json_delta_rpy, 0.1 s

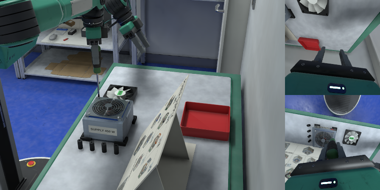R 452 -80 263, 0 1 -100, -34 94 0, 29. L 563 182 202, 57 -5 -82, 8 100 0, 50. Base. Camera 860 -1146 795, -19 84 -52, 98 22 0

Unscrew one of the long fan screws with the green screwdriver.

{"right": {"position": {"x": 0.2, "y": -0.1, "z": 2.9}, "rotation": {"roll": 0.1, "pitch": 0.2, "yaw": -2.2}, "grip": 0.00}}
